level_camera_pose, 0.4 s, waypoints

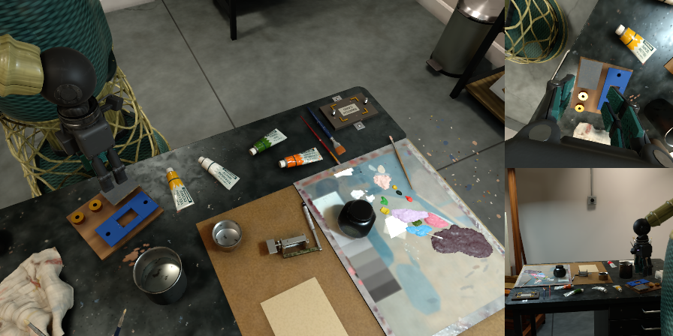R -289 622 415, -5 100 -6, 69 -1 -73, 57. Base. Camera 1430, 1 83 56, 100 -1 0
R428655354495600494569499427057 B500500500

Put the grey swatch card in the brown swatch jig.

R428673355495600494575500434057
